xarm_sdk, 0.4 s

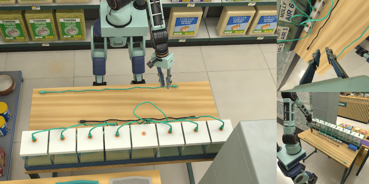R 473 215 961, 29 18 -94, -57 -76 -32, 24. Camera 1407 -89 2280, -56 10 -82, 9 99 6
arm.set_servo_cartesian([472.6, 215.3, 961.2, -161.3, -6.8, -39.3])
arm.set_gripper_position(150)

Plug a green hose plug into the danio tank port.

arm.set_servo_cartesian([452.2, 216.0, 950.5, -161.3, 8.2, -49.8])
